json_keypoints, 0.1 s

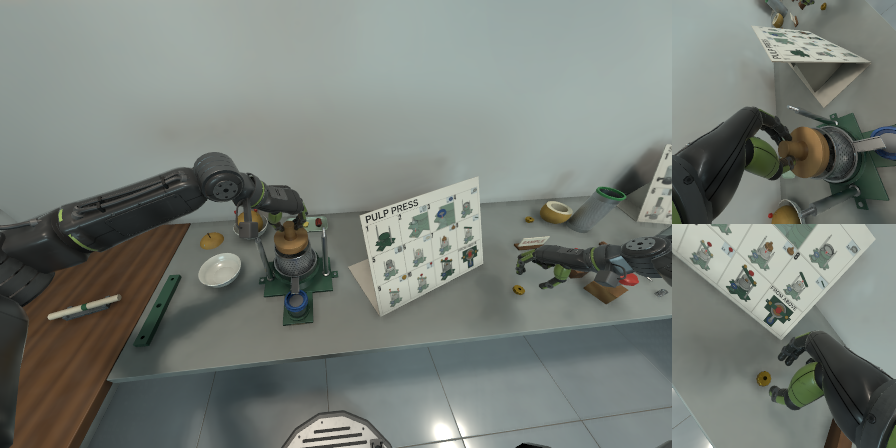R 422 -597 80, 0 0 -100, 90 43 0, 42, tips 15 18 124, 24 75 125, 6 75 126, -10 40 66, -21 39 60. L 527 76 236, 27 10 -96, -36 93 0, 20, tips 15 -29 124, 24 -64 125, 6 -65 125, -10 -43 56, -22 -42 51. Base. Camera 106 -10 626, 73 -6 -68, -8 -100 0
{"right": {"points": [422.1, -597.7, 199.6, 393.9, -610.4, 79.6, 449.9, -584.0, 79.6], "thumb": [15.3, 18.3, 124.1], "index": [23.6, 75.1, 125.3], "middle": [6.3, 75.2, 125.6], "ring": [-9.7, 40.4, 66.0], "little": [-21.3, 39.0, 59.7]}, "left": {"points": [494.7, 63.7, 350.9, 519.8, 95.0, 236.0, 534.3, 57.2, 236.0], "thumb": [14.6, -29.0, 124.4], "index": [23.6, -64.4, 125.3], "middle": [6.0, -64.7, 125.0], "ring": [-10.0, -43.2, 55.7], "little": [-21.9, -42.1, 50.8]}, "base": [0.0, 0.0, 0.000]}

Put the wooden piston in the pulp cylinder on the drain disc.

{"right": {"points": [422.1, -597.5, 185.8, 394.1, -610.5, 65.7, 450.2, -584.0, 65.8], "thumb": [15.4, 18.1, 124.1], "index": [23.6, 75.3, 125.3], "middle": [6.2, 75.1, 125.9], "little": [-21.4, 39.3, 59.6]}, "left": {"points": [494.1, 63.9, 350.8, 521.8, 88.2, 235.9, 531.0, 64.1, 235.9], "thumb": [15.5, -46.0, 119.5], "index": [22.1, -54.8, 122.4], "middle": [6.7, -56.8, 122.0], "ring": [-10.3, -42.6, 56.0], "little": [-21.3, -41.6, 51.2]}, "base": [-0.1, 0.0, 0.000]}
